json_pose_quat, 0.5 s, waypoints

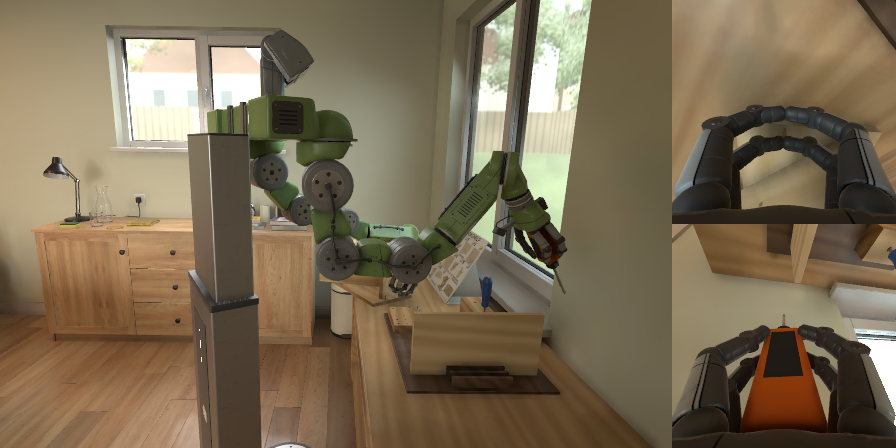R 589 -420 1101, 53 -19 -83, 34 94 1, 29, tips 19 -22 145, 18 23 144, -18 26 146, -18 -25 146. L 652 188 761, -1 4 -100, -100 -10 0, 0, tips 18 7 131, 18 -6 131, -18 -7 130, -18 6 130. Base. Camera -334 -966 1362, 49 85 -20, 87 -50 1
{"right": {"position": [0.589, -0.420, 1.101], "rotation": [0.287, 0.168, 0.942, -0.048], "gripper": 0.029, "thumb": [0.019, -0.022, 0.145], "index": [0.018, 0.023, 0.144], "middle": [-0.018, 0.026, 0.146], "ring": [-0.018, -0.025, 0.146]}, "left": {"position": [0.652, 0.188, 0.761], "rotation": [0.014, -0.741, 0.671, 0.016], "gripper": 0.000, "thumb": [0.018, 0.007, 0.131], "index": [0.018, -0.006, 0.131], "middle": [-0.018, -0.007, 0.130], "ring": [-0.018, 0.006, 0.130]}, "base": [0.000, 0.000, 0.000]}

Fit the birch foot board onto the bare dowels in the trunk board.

{"right": {"position": [0.588, -0.419, 1.103], "gripper": 0.014, "thumb": [0.018, 0.012, 0.127], "index": [0.019, -0.026, 0.108], "middle": [-0.016, -0.024, 0.118], "ring": [-0.016, 0.025, 0.114]}, "left": {"position": [0.653, 0.167, 0.957], "rotation": [0.012, -0.741, 0.671, 0.014], "thumb": [0.018, 0.005, 0.130], "index": [0.018, -0.004, 0.129], "middle": [-0.018, -0.005, 0.129], "ring": [-0.018, 0.004, 0.129]}}
